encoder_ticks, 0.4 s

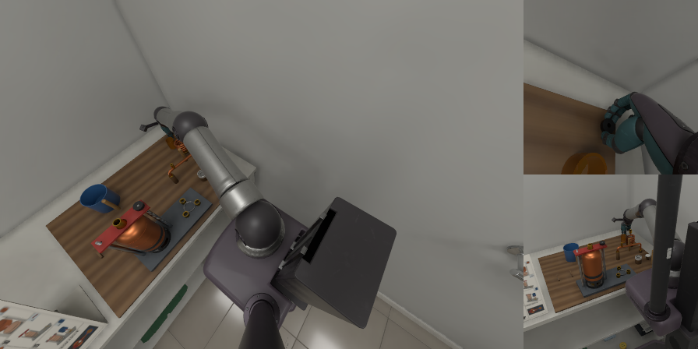R joints 17 81 10 35 -19 27 12, 816 -181 787, 0 0 -100, 96 -29 0, 22, tips 15 29 124, 24 66 125, 6 66 125, -10 41 61, -21 40 55. Torso joints 678. Base. Camera -17 98 1547, 30 -42 -86, -81 -58 0
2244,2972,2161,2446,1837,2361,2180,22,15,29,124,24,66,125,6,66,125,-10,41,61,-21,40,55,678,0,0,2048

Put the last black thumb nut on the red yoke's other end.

2251,2956,2172,2457,1838,2367,2162,7,17,48,118,22,56,122,6,57,122,-10,41,61,-21,40,55,678,0,0,2048
